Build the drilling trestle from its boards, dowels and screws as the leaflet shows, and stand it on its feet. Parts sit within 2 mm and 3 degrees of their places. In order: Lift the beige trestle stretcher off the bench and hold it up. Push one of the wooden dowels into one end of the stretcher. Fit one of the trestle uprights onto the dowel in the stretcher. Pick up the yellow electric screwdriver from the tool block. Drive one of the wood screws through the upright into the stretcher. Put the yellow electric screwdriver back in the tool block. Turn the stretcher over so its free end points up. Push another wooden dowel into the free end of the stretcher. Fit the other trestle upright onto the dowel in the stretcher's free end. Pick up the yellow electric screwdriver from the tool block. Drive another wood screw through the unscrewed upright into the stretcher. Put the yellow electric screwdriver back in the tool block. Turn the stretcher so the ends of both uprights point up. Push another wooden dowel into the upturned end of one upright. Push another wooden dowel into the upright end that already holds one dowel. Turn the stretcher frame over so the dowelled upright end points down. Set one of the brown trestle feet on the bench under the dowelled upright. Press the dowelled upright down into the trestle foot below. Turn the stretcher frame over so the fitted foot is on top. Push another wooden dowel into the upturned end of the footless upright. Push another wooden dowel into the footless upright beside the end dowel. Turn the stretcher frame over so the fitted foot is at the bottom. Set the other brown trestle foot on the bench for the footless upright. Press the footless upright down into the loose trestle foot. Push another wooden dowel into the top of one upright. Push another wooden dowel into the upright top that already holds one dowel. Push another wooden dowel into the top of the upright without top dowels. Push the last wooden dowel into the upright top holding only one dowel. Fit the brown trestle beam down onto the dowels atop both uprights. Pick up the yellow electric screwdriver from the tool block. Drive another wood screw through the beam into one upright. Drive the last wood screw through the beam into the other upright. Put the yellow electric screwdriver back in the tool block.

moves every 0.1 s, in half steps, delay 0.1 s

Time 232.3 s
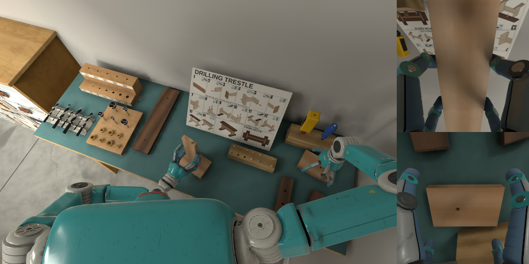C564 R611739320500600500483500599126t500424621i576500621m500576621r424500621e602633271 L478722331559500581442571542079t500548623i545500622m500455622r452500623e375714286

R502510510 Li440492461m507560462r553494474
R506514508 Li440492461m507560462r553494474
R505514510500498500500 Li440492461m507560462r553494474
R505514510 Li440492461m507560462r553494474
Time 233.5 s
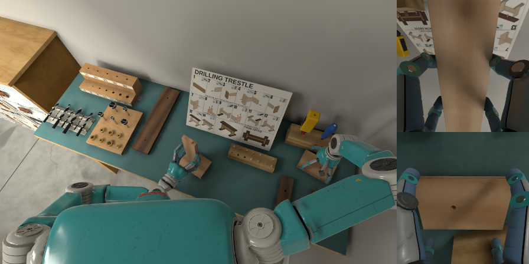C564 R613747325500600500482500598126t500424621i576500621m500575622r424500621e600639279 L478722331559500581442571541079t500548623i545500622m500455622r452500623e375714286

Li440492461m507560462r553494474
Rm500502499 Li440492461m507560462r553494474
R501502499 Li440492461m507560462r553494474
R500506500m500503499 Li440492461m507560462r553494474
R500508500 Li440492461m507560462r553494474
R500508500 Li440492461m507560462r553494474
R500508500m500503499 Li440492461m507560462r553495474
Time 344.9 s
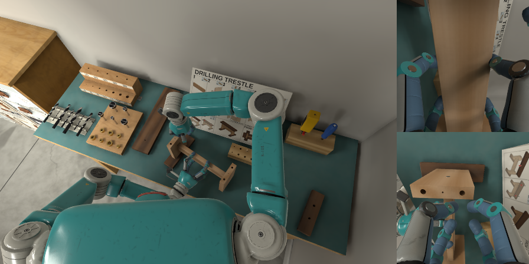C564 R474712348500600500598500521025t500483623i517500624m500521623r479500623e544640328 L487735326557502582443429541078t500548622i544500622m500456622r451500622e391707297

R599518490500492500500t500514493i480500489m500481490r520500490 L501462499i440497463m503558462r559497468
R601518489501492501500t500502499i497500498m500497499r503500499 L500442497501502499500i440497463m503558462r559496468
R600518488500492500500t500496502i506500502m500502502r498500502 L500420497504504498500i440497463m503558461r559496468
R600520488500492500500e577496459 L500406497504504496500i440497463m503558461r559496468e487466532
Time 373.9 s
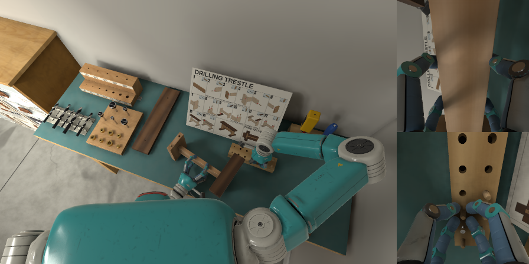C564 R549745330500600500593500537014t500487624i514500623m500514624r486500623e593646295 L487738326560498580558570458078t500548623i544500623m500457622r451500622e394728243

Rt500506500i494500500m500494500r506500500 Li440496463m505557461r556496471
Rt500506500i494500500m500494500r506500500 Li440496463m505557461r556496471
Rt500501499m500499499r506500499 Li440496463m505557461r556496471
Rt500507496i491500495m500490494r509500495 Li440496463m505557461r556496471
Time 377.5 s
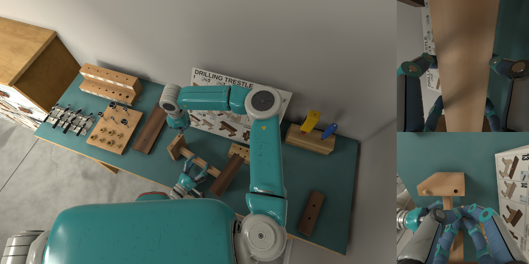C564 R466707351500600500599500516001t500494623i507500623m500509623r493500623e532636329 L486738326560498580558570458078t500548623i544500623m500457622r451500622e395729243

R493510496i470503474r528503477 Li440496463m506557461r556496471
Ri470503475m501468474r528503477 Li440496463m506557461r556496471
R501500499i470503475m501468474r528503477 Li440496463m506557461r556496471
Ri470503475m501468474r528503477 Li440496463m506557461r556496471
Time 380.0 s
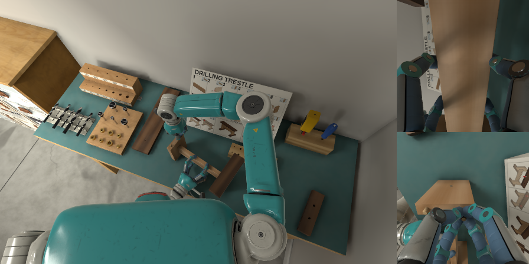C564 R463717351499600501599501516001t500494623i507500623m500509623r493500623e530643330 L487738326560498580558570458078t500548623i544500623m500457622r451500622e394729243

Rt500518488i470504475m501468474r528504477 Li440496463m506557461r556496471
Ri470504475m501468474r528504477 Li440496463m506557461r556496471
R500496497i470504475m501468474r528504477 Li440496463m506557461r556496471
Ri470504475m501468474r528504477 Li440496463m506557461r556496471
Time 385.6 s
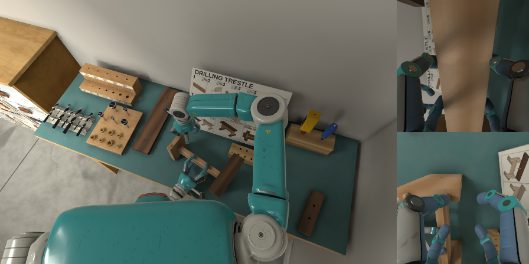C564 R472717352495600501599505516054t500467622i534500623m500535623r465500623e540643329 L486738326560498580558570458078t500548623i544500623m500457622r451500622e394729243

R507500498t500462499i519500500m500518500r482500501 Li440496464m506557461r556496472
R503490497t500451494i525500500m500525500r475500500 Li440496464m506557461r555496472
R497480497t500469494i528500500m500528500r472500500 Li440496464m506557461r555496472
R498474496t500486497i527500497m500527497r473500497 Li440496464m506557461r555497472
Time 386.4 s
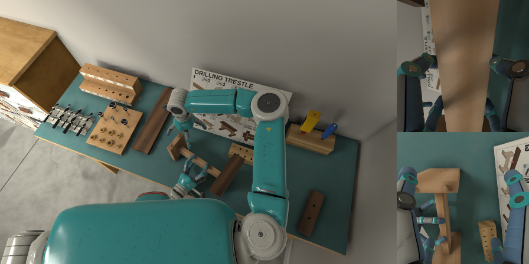C564 R476710351500600500599500516126t500422621i576500621m500575621r424500621e544637328 L486738326560498580558570458078t500548623i544500623m500457622r451500622e395729243

R595480478 Li440496464m506557461r555497472
R598486478500498500500e586480465 Li440496464m506557461r555497472
R597486477 Li440496464m506557461r555497472
R594486474499498499500 Li440496464m506557461r555497472
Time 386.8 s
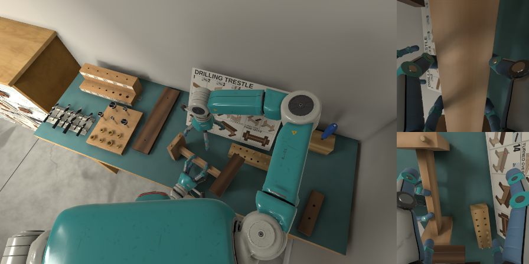C564 R496706347499600500599500517126t500423621i576500621m500577621r424500621e564633320 L487738326560498580558570458078t500548623i544500623m500457622r451500622e395729243

R592488473499498499500 Li440496464m506557461r555497472
R592488470 Li440496464m506557461r555497472
R593488469500498500500 Li440496464m506557461r555497472
R595486464 L499492499i440496464m506557461r555497472
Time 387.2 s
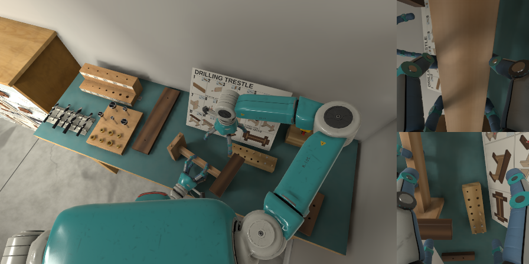C564 R517704341500600500598500518126t500423621i576500621m500577621r424500621e581630306 L487738326560498580558570458078t500548623i544500623m500457622r451500622e395729243

R596486457499498499500 L499486499i440496464m506557461r555497472
R593490452e560482414 L496470502i440496464m506557461r555497472
R592494449500498500500 L490456508i440496464m506557461r555497472e521498462
R577500454500498500500 L482446514499498499500i440496464m506557461r555497472e517498469
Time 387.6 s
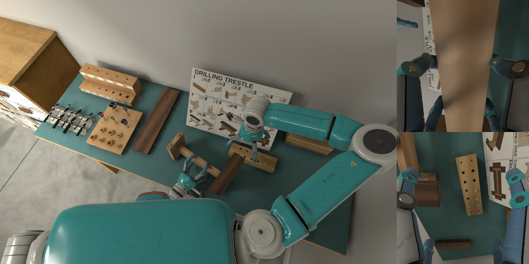C564 R538702332500600500598500520126t500423621i576500621m500577621r424500621e595627287 L486734326560499580558570458078t500548623i544500623m500457622r451500622e397728238

R558510460 L477444517i440496464m506557461r555497472e485502508
R547514467499498499500 L475444518500498500500i440496464m506557461r555497472e455504543
R547518467 L470444521499498501500i440496464m506557461r555497472e444502562
R559532453 L460430529499498501500i440496464m506557461r555497472e436496577
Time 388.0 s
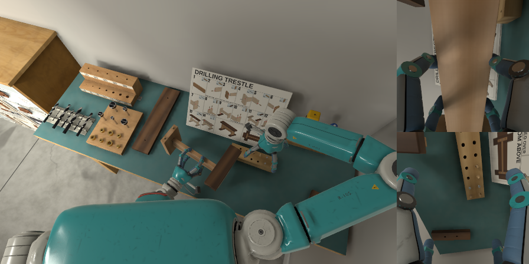C564 R550704324500600500598500521126t500423621i576500621m500577621r424500621e599627277 L481725330559499581558570458078t500548623i544500623m500457622r451500622e393729241

R567544442500498500500 L458420532500498506500i440496464m506557461r555497472e435488587
R568548437 L460426529508498515500i440496464m506557461r555497472e444482582
R566548436500498500500 L470444521515498525500i440496464m506557461r555497472e455480567
R565548432500498500500 L484468512520498529500i440496464m506557461r555497472e468484550
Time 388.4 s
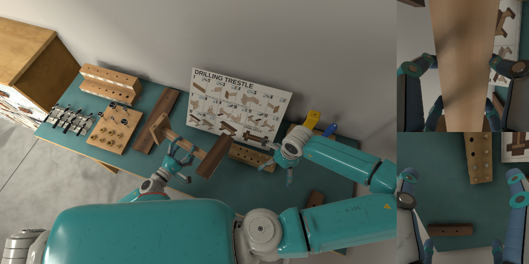C564 R565715311500600500597500522126t500423621i576500621m500577621r424500621e603626258 L472709336558503582551577461078t500548623i544500623m500457622r451500622e377725263

R563548430500498500500 L494484503523500529500i440496464m506557461r555497472
R562550429500498500500 L497490500521502527500i440496464m506557461r555497472
R560548428 L496490502524502533500i440496464m506557461r555497472
R557546428500498500500 L497492500533502547500i440496464m506557461r555497472
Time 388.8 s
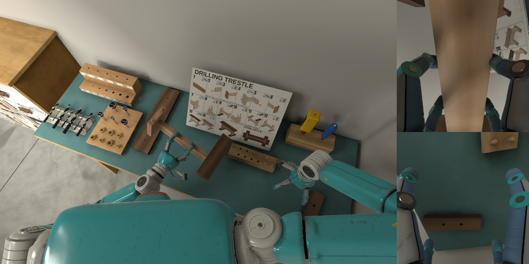C564 R579726296500600500597500524126t500423621i576500621m500577621r424500621e602624246 L471707338557502582532592475078t500548623i544500623m500457622r451500622e373722270

R555544431 L499494499543502560500i440496464m506557461r555497472e477470555
R548540438 L501494499546502566500i440496464m506557461r555497472
R539532449500498497500 L500496500546500566500i440496464m506557461r555497472
R527520465 L499496501544502564500i440496464m506557461r555497472e487462556
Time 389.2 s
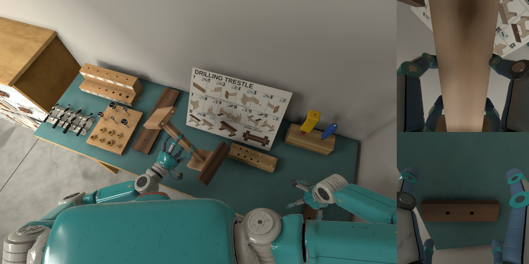C564 R589735283500600500597500525126t500423621i576500621m500577621r424500621e601622243 L471706337558502582493600503078t500548623i544500623m500457622r451500622e370717279

R516510479500500500500 L499494501544502564500i440496464m506557461r555497472
L500494500546502566500i440496464m506557461r555497472
R501500496 L501496499546502566500i440496464m506557461r555497472e497458551
L499494499546502566500i440496464m506557461r555497472
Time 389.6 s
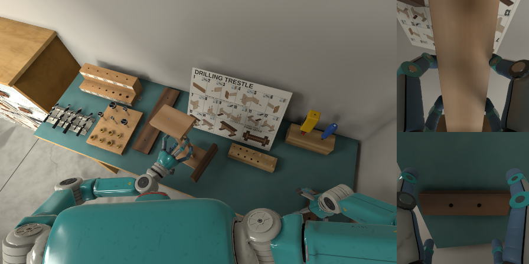C564 R593738278501600500597499525126t500423621i576500621m500577621r424500621e601622242 L471706338557503582446577535078t500548623i544500623m500457622r451500622e367709291

L497494500546502566500i440496464m506557461r555497472
L500494500546502566500i440496464m506557461r555497472e506456544
L501494499546502566500i440496464m506557461r555497472
L501494499546502566500i440496464m506557461r555497472e513454542
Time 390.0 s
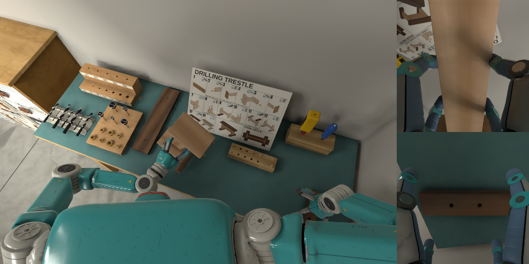C564 R593738278501600500597499525126t500423621i576500621m500577621r424500621e601622243 L470706338557502582419517556078t500548623i544500623m500457622r451500622e368697303

L499496499543502560500i440496464m506557461r555497472
L500494500530502544500i440496464m506557461r555497472
L500496500520500529500i440496464m506557461r555497472
L500496497515500522500i440496464m506557461r555497472
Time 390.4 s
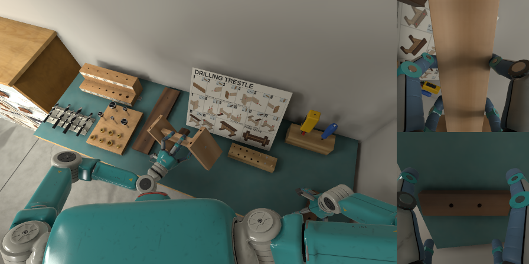C564 R593739278501600500597499525126t500423621i576500621m500577621r424500621e601622242 L470706338558503582422472556078t500548623i544500623m500457622r451500622e370691308

L500496497515500519500i440496464m506557461r555497472e508482512
L499494499517502520500i440496464m506557461r555497472
L499494501515500522500i440496464m506557461r555497472
L494498503515500522500i440496464m506557461r555497472
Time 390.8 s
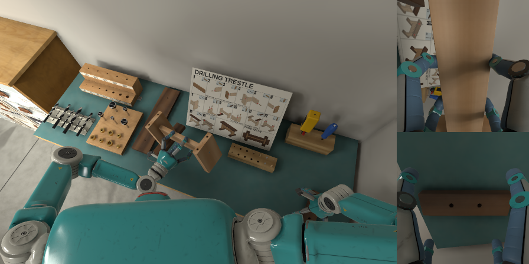C564 R593738278501600500597499525126t500423621i576500621m500577621r424500621e601622243 L470707338557502582429451551078t500548623i544500623m500457622r451500622e372686312

L490500505515500522500i440496464m506557461r555497472
L485500508515500522500i440496464m506557461r555497472
L479502514514502521500i440496464m506557461r555497472
L463510526511502515500i440496464m506557461r555497472
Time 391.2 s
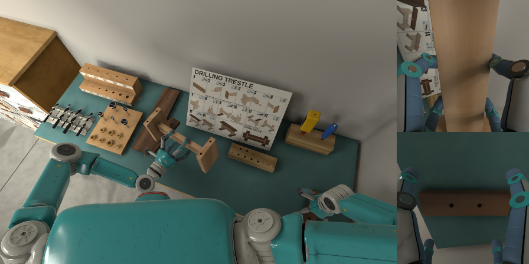C564 R593739278501600500597499525126t500423621i576500621m500577621r424500621e601622243 L468708339557502582439435545078t500548623i544500623m500457622r451500622e370682313

L445518537508500510500i440496464m506557461r555497472e459478498
L434522543i440496464m506557461r555497472e453480492
L434522543501500501500i440496464m506557461r555497472e451482488
L440522540i440496464m506557461r555497472e457486488
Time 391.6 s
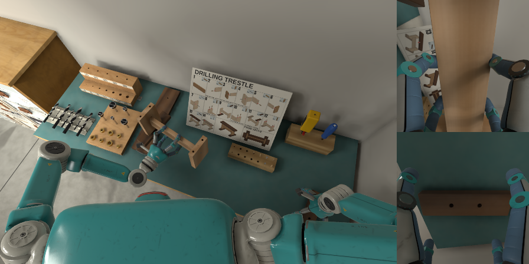C564 R593738278501600500597499525126t500423621i576500621m500577621r424500621e601622243 L456712348557502582443430542078t500548623i544500623m500457622r451500622e360678312

L451516534501500501500i440496464m506557461r555497472
L467508521i440496464m506557461r555497472
L479504511i440496464m506557461r555497472
Li440496464m506557461r555497472
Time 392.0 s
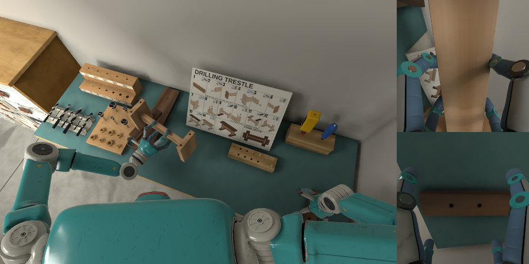C564 R593738278501600500597499525126t500423621i576500621m500577621r424500621e601622242 L447716355558502582443429542078t500548623i544500623m500457622r451500622e354676310

Li440496464m506557461r555497472
Li440496464m506557461r555497472
Li440496464m506557461r555497472
R500500500 Li440496464m506557461r555497472
R501512501 Li440496464m506557461r555497472
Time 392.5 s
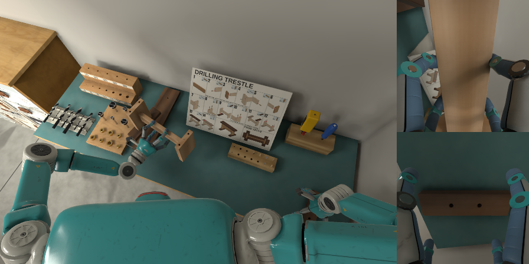C564 R593739278501600500597499525126t500423621i576500621m500577621r424500621e601622243 L446717355557502582443429542078t500548623i544500623m500457622r451500622e354676310

R504526501 Li440496464m506557461r555497472
R504542501 Li440496464m506557461r555497472
R504550501501500501500 Li440496464m506557461r555497472
R504548501 Li440496464m506557461r555497472
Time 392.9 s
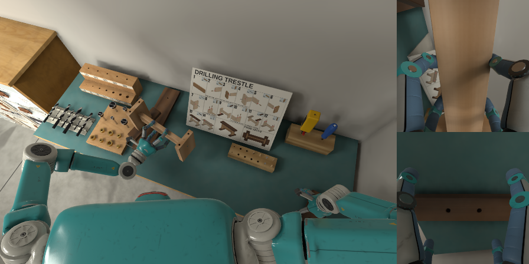C564 R594746279500600500597500525126t500423621i576500621m500577621r424500621e603628251 L446717355557502582443429542078t500548623i544500623m500457622r451500622e354676310

R501538499 Li440496464m506557461r555497472
R500524497500500500500 Li440496464m506557461r555497472
R500512497 Li440496464m506557461r555497472
R501504499 Li440496464m506557461r555497472
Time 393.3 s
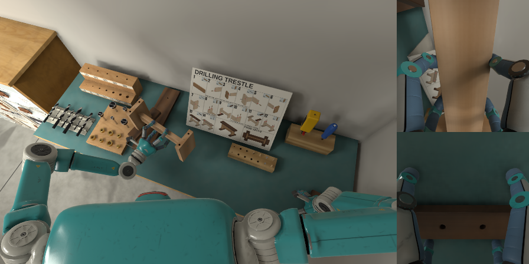C564 R594754279500600500597500525126t500423621i576500621m500577621r424500621e604632256 L446717355557502582443429542078t500548623i544500623m500457622r451500622e354676310

Li440496464m506557461r555497472
Li440496464m506557461r555497472
Li440496464m506557461r555497472
Rt500508502i495500502m500495502r505500502 Li440496464m506557461r555497472
Li440496464m506557461r555497472
Rt500506502m500495502r504500502 Li440496464m506557461r555497472
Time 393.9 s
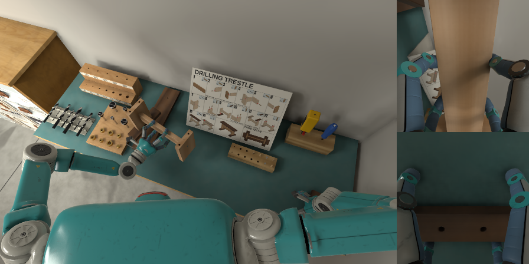C564 R594754279500600500597500525126t500428622i573500622m500574622r426500622e604632256 L446717355557502582443429542078t500548623i544500623m500457622r451500622e354676310

Rt500501501i495500501m500495501r505500501 Li440496463m506557461r555497472
Ri494500500m500494500r506500500 Li440496464m506557461r555497473
Rt500501500m500495500r506500500 Li440496464m506557461r555497473
Rt500505500i495500500m500495500r505500500 Li440496464m506557461r555497473
Ri495500500m500495500r505500500 Li440496464m506557461r555497473
Rt500504500i495500500m500495500r505500500 Li440496464m506557461r555497473
Rt500503500i495500500m500495500r505500500 Li440496464m506557461r555497473
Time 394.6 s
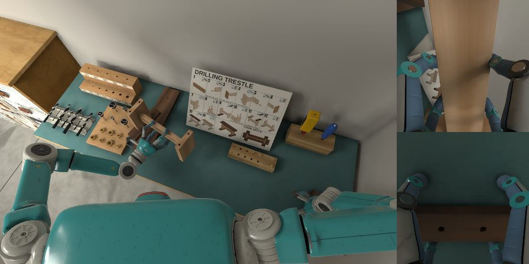C564 R594754279500600500597500525118t500433623i565500623m500565623r435500623e604632256 L446717355557502582443429542078t500548623i544500623m500457622r451500622e354676310

Rt500504500i495500500m500495500r505500500 Li440496464m506557461r555497473
R499498499i495500500m500495500r505500500 Li440496464m506557461r555497473
Rt500504500i495500500m500495500r505500500 Li440496464m506557461r555497473
Rt500504500i495500500m500495500r505500500 Li440496464m507557461r555497473
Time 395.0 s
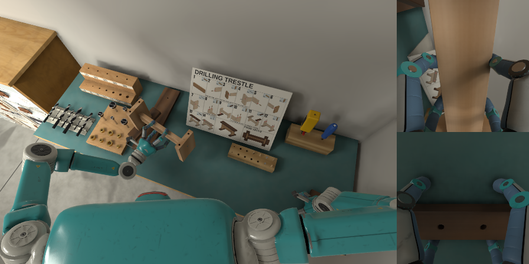C564 R594754279500600500597500525107t500438623i558500623m500558623r442500623e604632256 L446717355557502582443429542078t500548623i544500623m500457622r451500622e354676310

Rt500504500i495500500m500495500r505500500 Li440496464m507557461r555497473
Rt500504500i495500500m500495500r506500500 Li440496464m507557461r555497473
Rt500504500i495500500m500495500r506500500 Li440496464m507557461r555497473
Rt500504500i495500500m500495500r506500500 Li440496464m507557461r555497473
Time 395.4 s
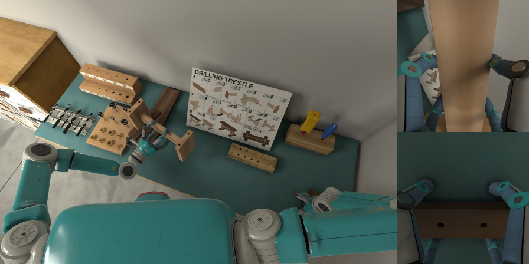C564 R594754279500600500597500525097t500443623i552500623m500554623r447500623e604632257 L446717355557502582443429542078t500548623i544500623m500457622r451500622e354676310

Rt500504500i495500500m500495500r506500500 Li440496464m507557461r555497473
Rt500504500i495500500m500495500r505500500 Li440496464m507557461r555497473
Rt500504500i495500500m500495500r506500500 Li440496464m507557461r555497473
Rt500504500i495500500m500495500r505500500 Li440496464m507557461r555497473
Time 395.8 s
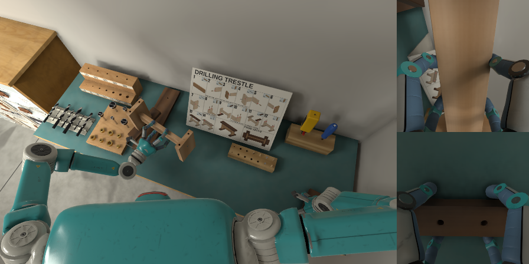C564 R594754279500600500597500525088t500448623i547500623m500549623r453500623e604632257 L446717355557502582443429542078t500548623i544500623m500457622r451500622e354676310

Rt500504500i495500500m500495500r505500500 Li440496464m507557461r555497473
Rt500504500i495500500m500495500r505500500 Li440496464m507557461r555497473
Rt500504500i495500500m500495500r505500500 Li440496464m507557461r555497473
Rt500504500i500500501m500499500r505500500 Li440496464m507557461r555497473
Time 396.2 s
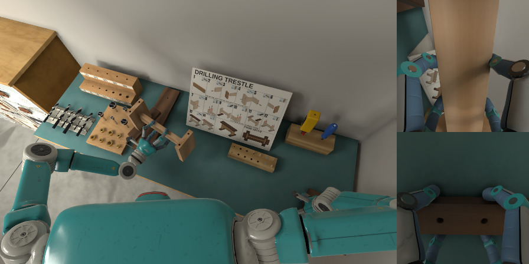C564 R594754279500600500597500525078t500452623i543500623m500544623r457500623e604632257 L446717355557502582443429542078t500548623i544500623m500457622r451500622e354676310

Rt500505500i501500500m500501500r499500500 Li440496464m507557461r555497473
Rt500501500i497500500m500497500r502500500 Li440496464m507557461r555497473
Rt500513498i479500495m500479496r519500496 Li440496464m507557461r555497473
Rt500524495i464500488m500464489r535500488 Li440496464m507557461r555497473
Rt500530490i458500481m500458482r542500481 Li440496464m507557461r555497473
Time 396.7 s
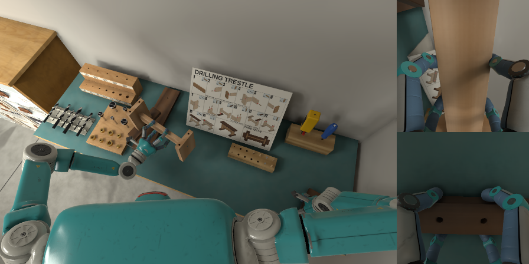C564 R594754279500600500597500525072t500456623i541500623m500542623r461500623e604632257 L446717355557502582443429542078t500548623i544500623m500457622r451500622e354676310

Rt500529491i459500482r540500482 Li440496464m507557461r555497473
Rm500460483 Li440496464m507557461r555497473
Li440496464m507557461r555497473
Li440496464m507557461r555497473
Li440496464m507557461r555497473
Li440496464m507557461r555497473
Li440496464m507557461r555497473
Li440496464m507557461r555497473
Li440496464m507557461r555497473
Li440496464m507557461r555497473
Li440496464m507557461r555497473
R501496499 Li440496464m507557461r555497473
R501490499 Li440496464m507557461r555497473
R499482499 Li440496464m507557461r555497473
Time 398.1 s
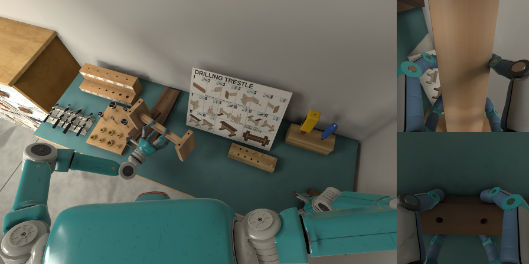C564 R594754279500600500597500526069t500458623i540500623m500540623r462500623e604632257 L446717355557502582443429542078t500548623i544500623m500457622r451500622e354676310

R496468502 Li440496464m507557461r555497473
R493454507 Li440496464m507557461r555497473
R484440515 Li440496464m507557461r555497473
R474430528500502500500 Li440496464m507557461r555497473
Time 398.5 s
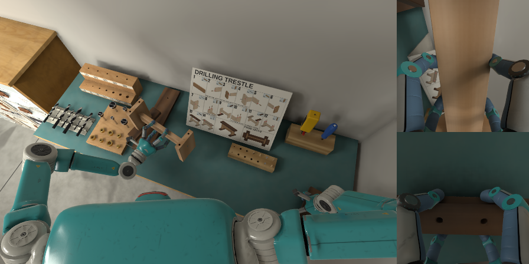C564 R593748280500600500597500525069t500458623i540500623m500540623r462500623e604628252 L446717355557502582443429542078t500548623i544500623m500457622r451500622e354676310

R462432541 Li440496464m507557461r555497473
R452440553500502500500i460501483r539501482 Li440496464m507557461r555497473
R441458562 Li440496464m507557461r555497473
R434476567500502500500i460501482r539501482 Li440496464m507557461r555497473
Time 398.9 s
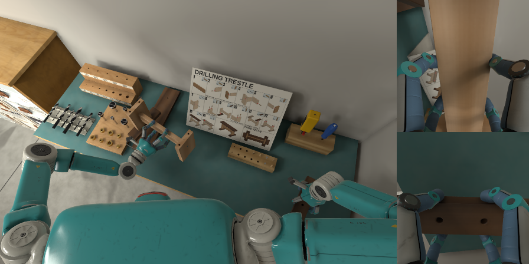C564 R584733291500600500597500524069t500458623i540500623m500540623r462500623e602625249 L446717355557502582443429542078t500548623i544500623m500457622r451500622e354676310

R427490569500504500500i460501482r539501482 Li440496464m507557461r555497473
R424496566i460501482m501460483r539501482 L500494500i440496464m507557461r555497473
R421496560501502501500i460501483m501460483r539501482 Li440496464m507557461r555497473
R416496554i460501483m501460483r539501482 Li440496464m507557461r555497473
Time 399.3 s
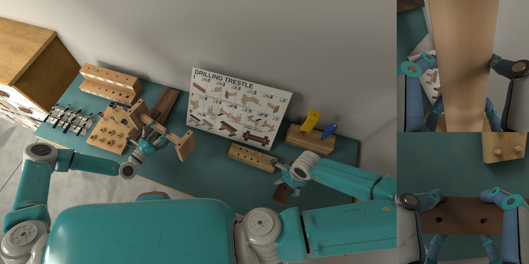C564 R568731306500600500598500522069t500458623i540500623m500540623r462500623e603632265 L446717355557502582443429542078t500548623i544500623m500457622r451500622e354676310

R414498547500502500500i460502483m501460483r539502482e480528590 Li440496464m507557461r555497473
R411498538500502500500i460502482m501460483r539502482e473524592 Li440496464m507557461r555497473
R405496533i460502482m501460483r539502482 Li440496464m507557461r555497473
R401498526501502501500i460502483m501460483r539502482 Li440496464m507557461r555497473
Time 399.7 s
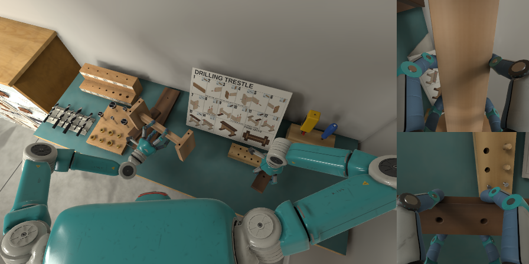C564 R548731316500600500598500521069t500458623i540500623m500540623r462500623e598638285 L446716356557502582443429542078t500548623i544500623m500457622r451500622e354676310

R399498519501504501500i460502483m501460483r539502482 Li440496464m507557461r555497473
R397496512i460502483m501460483r539502482 Li440496464m507557461r555497473
R395496505501502499500i460502482m501460483r539502482e435528584 Li440496464m507557461r555497473
R398502499i460502482m501460483r539502482e427526580 Li440496464m507557461r555497473
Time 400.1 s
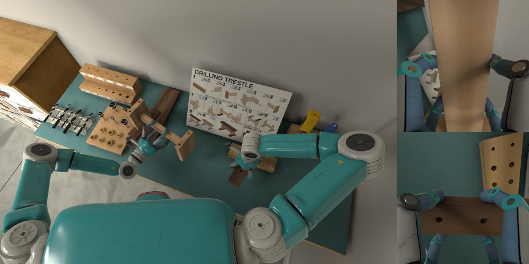C564 R526732320500600500598500519069t500458623i540500623m500540623r462500623e586645304 L446717355557502582443429542078t500548623i544500623m500457622r451500622e354676310

R409510496500502500500i460502483m501460483r539502482 Li440496464m507557461r555497473
R422522494i460502483m501460483r539502482 Li440496464m507557461r555497473
R439534493501502501500i460502483m501460483r539502482 Li440496464m507557461r555497473
R452540494i460502483m501460483r539502482 Li440496464m507557461r555497473
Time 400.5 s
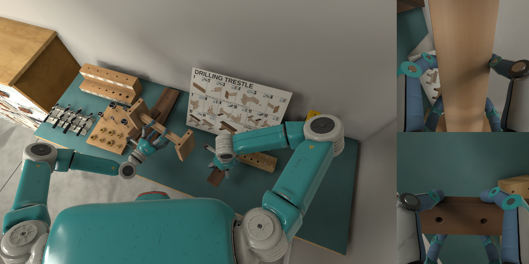C564 R507736320500600500598500518069t500458623i540500623m500540623r462500623e571654316 L446717356557502582443429542078t500548623i544500623m500457622r451500622e354676310

R462542495500502500500i460502483m501460483r539502482 Li440496464m507557461r555497473
R470542494i460502483m501460483r539502482 Li440496464m507557461r555497473
R478540494i460502483m501460483r539502482 Li440496464m507557461r555497473
R486536495i460502483m501460483r539502482 Li440496464m507557461r555497473
